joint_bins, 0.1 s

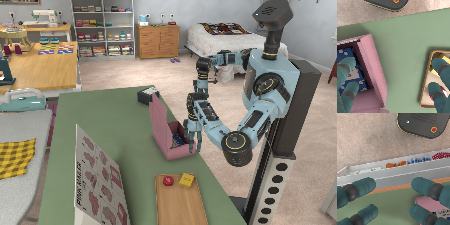R joints 52 64 -59 139 76 -99 -36, 327 -198 1029, 0 0 -100, -26 96 1, 37, tips 18 -27 111, 19 27 111, -19 26 111, -19 -26 111. L joints 45 55 -60 130 66 -98 -7, 355 175 985, 1 -1 -100, -28 96 -1, 96, tips 19 56 132, 19 -56 132, -19 -57 132, -19 56 132. Torso joints 798. Base. Camera 369 1104 1655, 10 -87 -49, -99 -13 4

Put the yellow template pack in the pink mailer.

128 128 128 128 128 128 128 85 128 128 128 128 128 128 128 128 128 128 128 128 121 153 131 135 133 143 107 206 128 128 128 128 129 128 128 129 128 128 127 128 128 128 128 128
